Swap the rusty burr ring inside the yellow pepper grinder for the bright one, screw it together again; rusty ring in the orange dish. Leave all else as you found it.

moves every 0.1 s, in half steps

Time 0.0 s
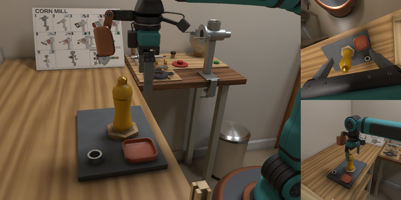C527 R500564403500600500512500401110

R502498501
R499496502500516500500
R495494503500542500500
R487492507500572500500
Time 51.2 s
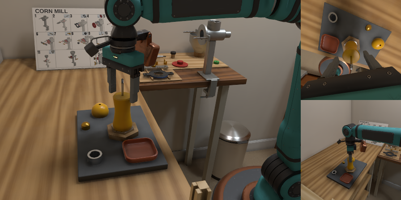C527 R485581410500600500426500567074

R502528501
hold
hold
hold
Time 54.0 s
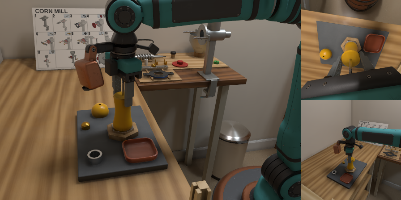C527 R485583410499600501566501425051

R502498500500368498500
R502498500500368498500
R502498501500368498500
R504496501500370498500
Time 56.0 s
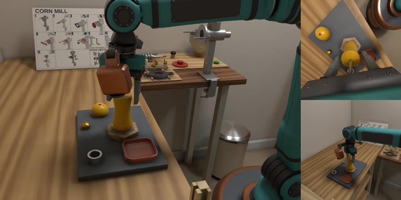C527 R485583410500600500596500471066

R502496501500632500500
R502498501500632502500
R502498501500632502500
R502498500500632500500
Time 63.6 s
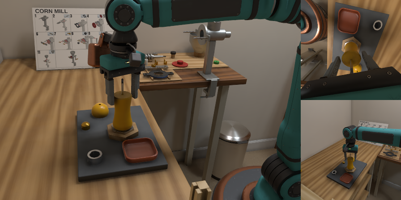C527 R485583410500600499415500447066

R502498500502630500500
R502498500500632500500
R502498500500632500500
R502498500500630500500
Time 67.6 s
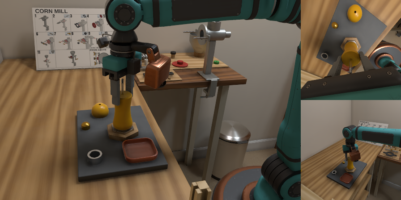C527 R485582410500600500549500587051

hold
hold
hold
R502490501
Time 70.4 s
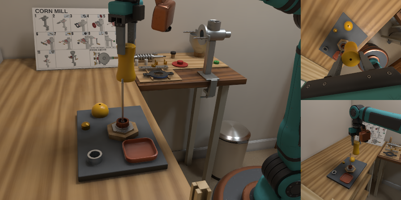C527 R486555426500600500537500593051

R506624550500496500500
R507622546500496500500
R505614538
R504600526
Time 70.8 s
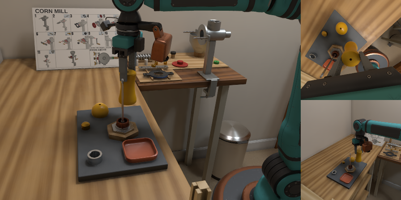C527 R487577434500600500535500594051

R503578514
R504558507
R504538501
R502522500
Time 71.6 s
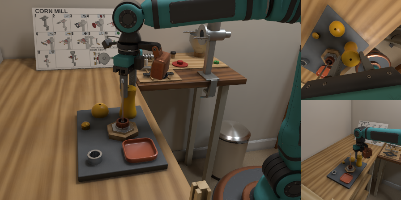C527 R487589435500600500535500594051

hold
hold
hold
hold
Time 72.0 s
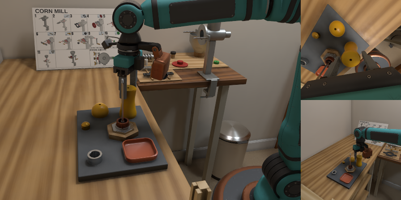C527 R487589435500600500534500594066

hold
R502472500
R505446497501502504500
R526428479500500516500
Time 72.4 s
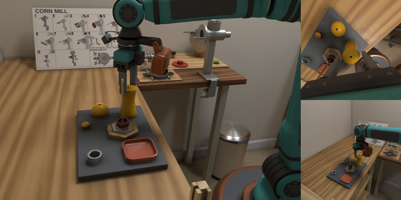C527 R487585435499600500535500594066

R547430454500496533500
R552448424501492549500
R539476402508492558500
R508516404516492560500
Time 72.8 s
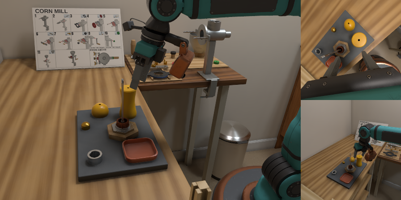C527 R495576421469595502530508595066

R484546415522494558484
R471560437522494550500
R471556454521496538500
R479542470517498527500
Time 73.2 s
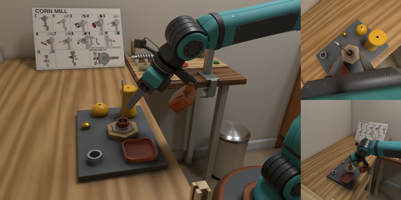C527 R490586410443581513526502597050

R488528482510498516500
R496514491504498509500
hold
R500500500
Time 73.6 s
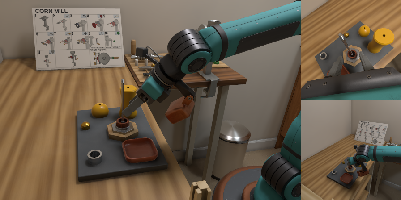C527 R489589408438577515525501597050

hold
hold
hold
hold
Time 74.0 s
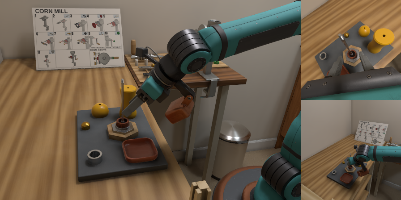C527 R489589408439577515525501597050

R493516504
R485532506
R477546507501500498500
R479544507
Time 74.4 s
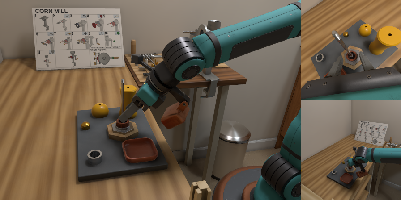C527 R486594409439578515525500597050

R483534506
R489522505
R497510503
hold
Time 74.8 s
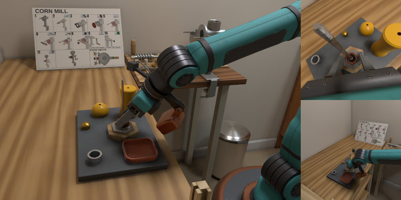C527 R484599410439578516525500597050

hold
hold
R500498500500502500475
hold
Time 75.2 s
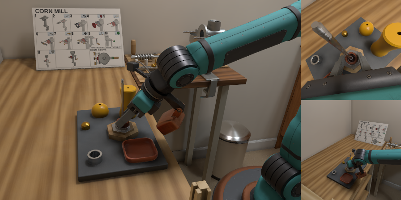C527 R484599410439578516525500597042

hold
R502498501
hold
hold
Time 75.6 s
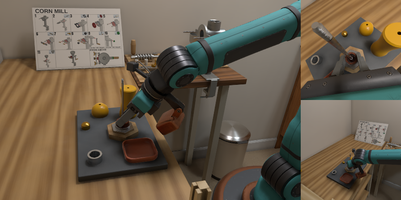C527 R484599410440578516525500597035

R502482501
R502464501
R502432500
R502406500
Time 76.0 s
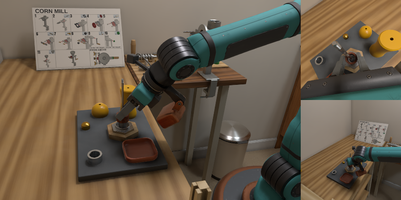C527 R484592410440578516525500597035

R502384500
R502370501
R502364501
R504366499500498502500
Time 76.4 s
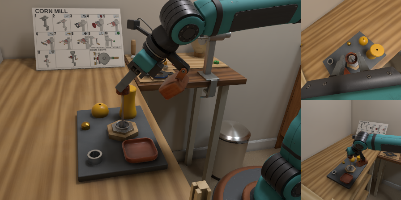C527 R484569410440578516525500597035

R511386493500496502500
R523418482500494502500
R531486464500492502500
R535550449500488502500
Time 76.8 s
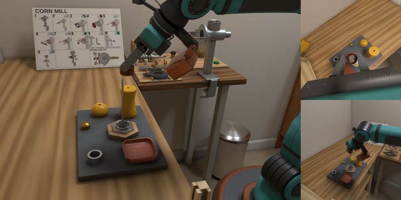C527 R488558406438578514522499598035

R535598438500486500500
R532612437498486499500
R531614439498488499500
R529610442498488499500
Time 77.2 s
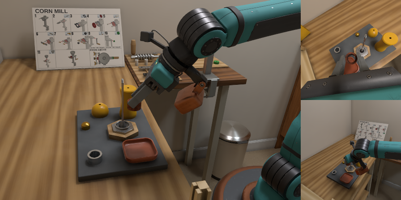C527 R492576396438578509514500599035

R527592450500490500500
R522570462500492500500
R516546474
R511530485
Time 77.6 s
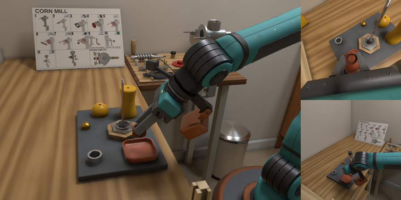C527 R496591388437577506509500600035

R504512493500498500500
R503504497
hold
R502498501
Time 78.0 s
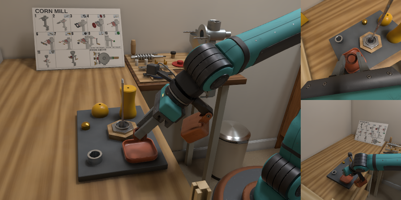C527 R497593387437578506509500600035

hold
hold
hold
R502518500
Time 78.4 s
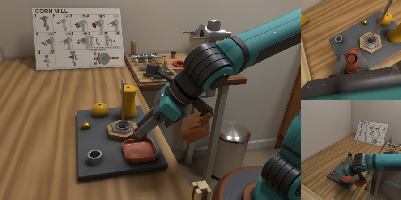C527 R497593387437578506509500600035

R502540500
R502552501
R502546501
R502534501
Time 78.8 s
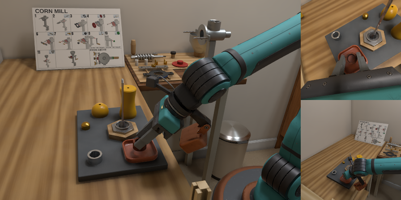C527 R497601387437577506509500600035

R502522500498500499500
R502512501
R502504501
hold
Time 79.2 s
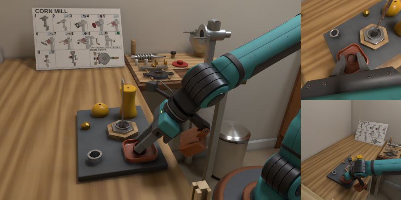C527 R497604387437578505508500600035

hold
R502500501500500500510
R502500501500500500508
hold
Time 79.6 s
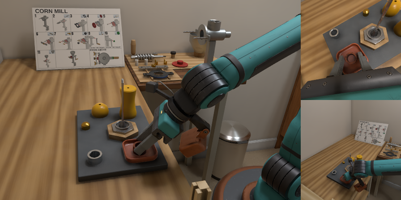C527 R497604387437578505508500600043

R500496500
hold
hold
hold
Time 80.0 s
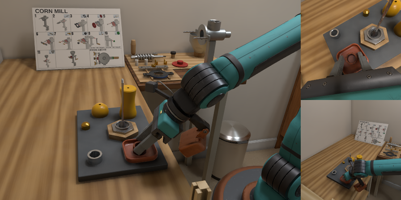C527 R497604387438578505509500600043

R515476501
R520454497
R504440489501500494500
R468448479499500488500
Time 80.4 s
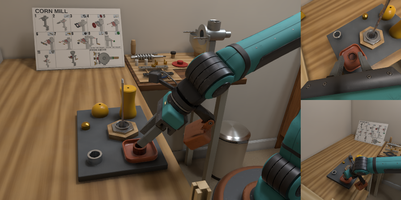C527 R498596386439579505508500600043

R422470467499500480500
R397490463498500476505
R398500467497500478500
R416502475498500482500
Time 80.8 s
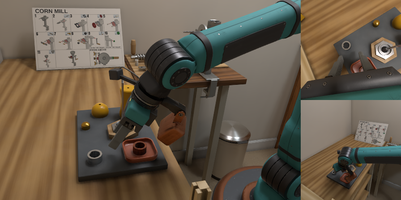C527 R481595380451587504509500600048

R445498484497500488500
R467498489
R485498495500500498500
hold
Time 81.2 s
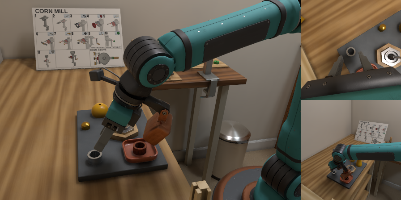C527 R475595377455589504509500600048

hold
hold
hold
hold
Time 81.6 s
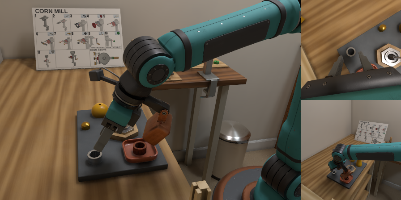C527 R474595377455589504509500600048

hold
R492514502
R484532504
R478546503
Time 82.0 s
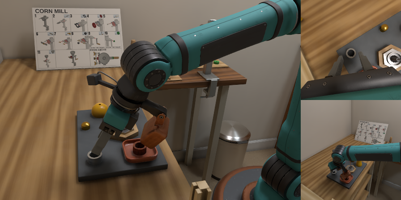C527 R472599378455589504509500600048

R478546503
R484534502
R490522502
R496510501
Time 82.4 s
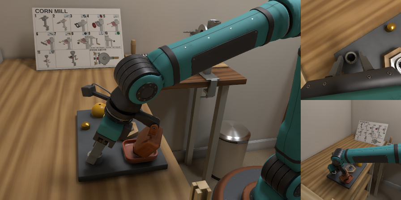C527 R470605378455589504509500600048

hold
hold
R500498502500500500477
hold
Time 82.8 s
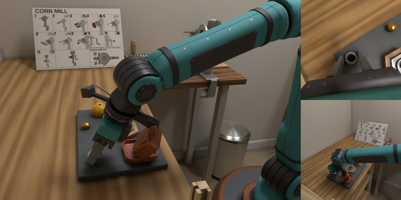C527 R469605378455589504509500600035

hold
hold
hold
hold
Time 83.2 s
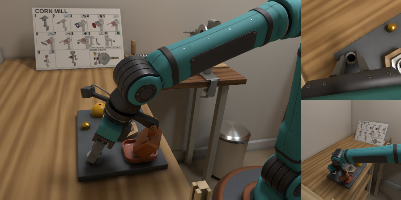C527 R469605378455589504509500600035

R503476503
R506450507500502500500
R511416520500504500500
R518396535500506500500
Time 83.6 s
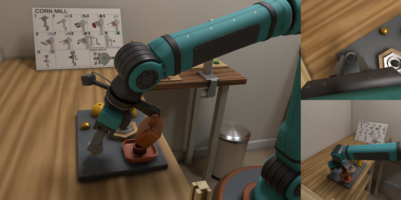C527 R470596380455589505510500599035

R525386552500510500500
R529384561500510500500
R530388567500512500500
R533390570500512502500
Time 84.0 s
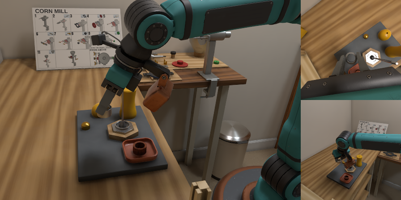C527 R474578389456589507515500599035

R537396578500512502500
R541406585500512500500
R538428583500510500500
R534456576500510500500
